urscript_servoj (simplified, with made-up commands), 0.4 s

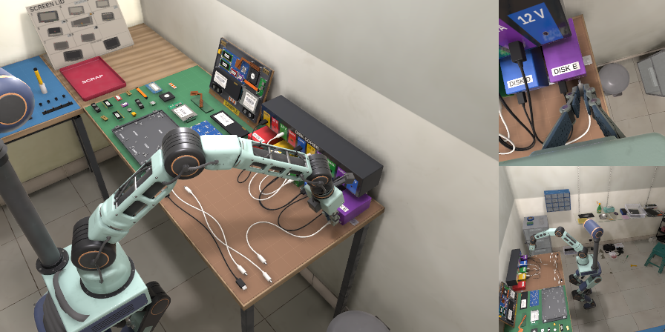R joints 23 40 -1 76 13 45 -32, 665 -233 51, 35 1 -94, 1 -100 0, 10. Torso joints 235. Base. Camera -32 -771 1082, 42 59 -69, 80 -59 -1
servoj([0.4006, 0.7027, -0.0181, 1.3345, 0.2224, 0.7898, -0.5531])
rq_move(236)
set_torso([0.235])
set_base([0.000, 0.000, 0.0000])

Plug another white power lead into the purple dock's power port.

servoj([0.3973, 0.7097, -0.0192, 1.3187, 0.2210, 0.7987, -0.5488])
rq_move(254)
set_base([0.000, 0.000, -0.0002])
